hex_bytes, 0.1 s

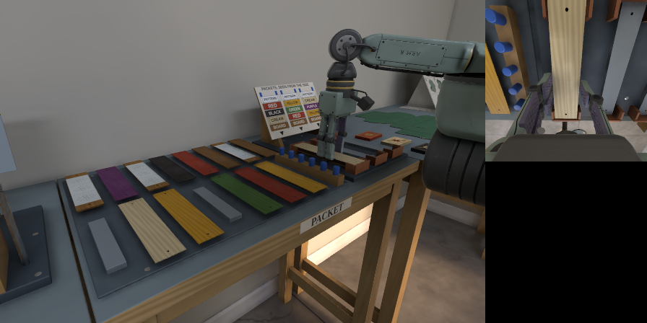R 231 224 669, 0 100 0, 80 0 60, 45. Base. Camera 260, 0 36 93, 100 1 0

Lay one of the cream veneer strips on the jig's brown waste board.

804800819800800800AC7800800800
